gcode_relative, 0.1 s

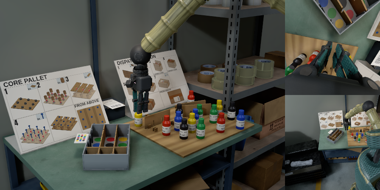R 854 -242 132, 0 0 -100, 81 -59 0, 14. Base. Camera 368 1042 670, 33 -88 -33, -94 -35 0

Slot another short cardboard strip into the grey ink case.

G91 G1 X-5.6 Y-22.5 Z-0.5 A-0.3 B-0.2 C1.7 S14.0
